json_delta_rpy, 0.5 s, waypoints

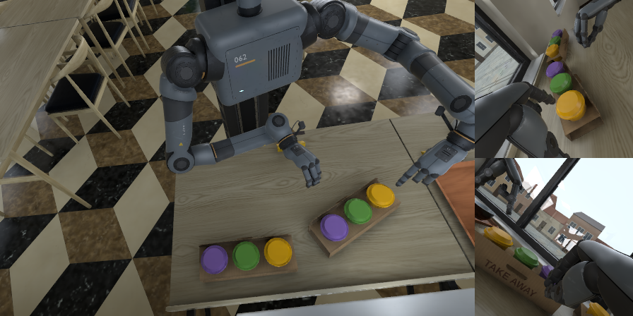R 396 51 109, 58 8 -81, 81 10 58, 0, tips 17 40 124, 24 52 125, 6 51 124, -13 52 121. L 526 311 151, 0 -2 -100, -26 97 -2, 71, tips 17 13 122, 29 -105 124, 6 -44 75, -13 -40 67. Base. Camera 700 -255 881, -54 12 -83, 37 92 -11

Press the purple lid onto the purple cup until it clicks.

{"right": {"position": {"x": 0.0, "y": -3.8, "z": 0.3}, "rotation": {"roll": 0.0, "pitch": 0.0, "yaw": -0.5}, "thumb": {"thumb_x": 0.0, "thumb_y": 3.0, "thumb_z": -1.0}, "index": {"index_x": 0.0, "index_y": -2.5, "index_z": -1.0}, "middle": {"middle_x": 0.0, "middle_y": 0.0, "middle_z": 0.1}, "ring": {"ring_x": -0.6, "ring_y": 0.1, "ring_z": -0.1}}, "left": {"position": {"x": -3.1, "y": -31.4, "z": 0.9}, "rotation": {"roll": 0.0, "pitch": 0.0, "yaw": -3.5}, "thumb": {"thumb_x": -0.7, "thumb_y": -0.1, "thumb_z": 0.2}, "index": {"index_x": -0.5, "index_y": 0.2, "index_z": 0.1}, "middle": {"middle_x": 0.0, "middle_y": 0.6, "middle_z": 0.3}, "ring": {"ring_x": 0.0, "ring_y": 0.0, "ring_z": 0.1}}, "base": {"forward": 18.8, "left": 0.4, "turn_left": 2.7}}
